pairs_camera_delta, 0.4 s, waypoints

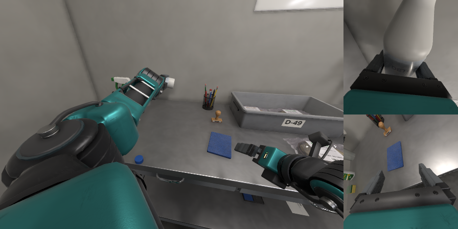R 261 133 380, 1 12 99, 85 52 -8, 94. L -45 -240 872, 34 -38 86, 20 -86 -46, 75. Camera 415, 0 -86 -51

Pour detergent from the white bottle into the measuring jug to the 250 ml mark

R: position x=+0 y=+0 z=-1 | L: position x=+1 y=-17 z=-10 rotation rx=-0.1 ry=+5.9 rz=-10.0 grip=-10
